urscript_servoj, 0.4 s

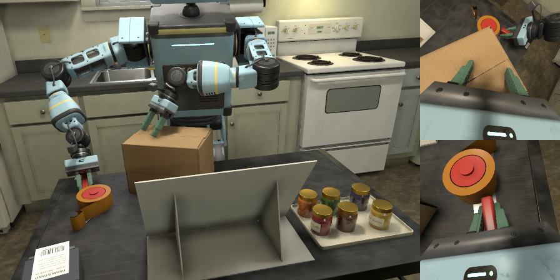R joints 66 72 -91 99 5 -15 74, 486 -405 772, 69 21 -69, 29 -96 0, 22. L joints 96 4 -92 104 -132 62 -131, 414 -173 959, 33 -54 -78, -85 -53 0, 70. Torso joints 465. Base. Camera 1488 -23 1362, -92 5 -39, 7 100 -3
servoj([1.1473, 1.2647, -1.5812, 1.7355, 0.0882, -0.2633, 1.2833]) # right
rq_move(204) # right
servoj([1.6792, 0.0735, -1.6141, 1.8075, -2.2964, 1.0734, -2.2894]) # left
rq_move(93) # left
set_torso([0.465])
set_base([0.000, 0.000, 0.0000])

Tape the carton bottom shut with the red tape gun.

servoj([1.3631, 1.3573, -1.7119, 1.8703, 0.3415, -0.3139, 1.0874]) # right
rq_move(255) # right
servoj([1.6743, 0.0684, -1.6227, 1.7974, -2.2941, 1.0802, -2.2869]) # left
set_base([0.000, 0.000, 0.0001])
